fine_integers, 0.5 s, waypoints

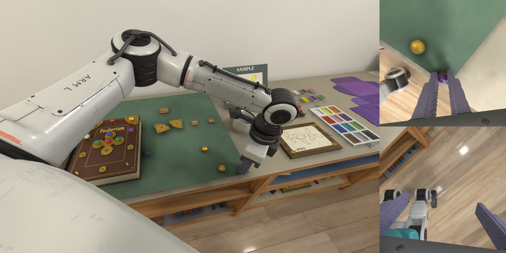R 311 -310 294, 0 0 -100, -17 -98 0, 128. L 437 -18 30, 0 0 -100, 99 -11 0, 18. Base. Head 27 46. Camera 142 36 476, 62 32 -72, 46 -89 0
31123,-30965,29443,-31265,2737,-8,12800,43653,-1829,3016,-23416,-20872,-9,1780,0,0,0,4727,8029

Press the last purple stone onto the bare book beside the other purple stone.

31091,-30911,29487,-31271,2737,-16,12800,39958,8750,10618,-23445,-20921,-24,0,-1,2,-3,4724,8029
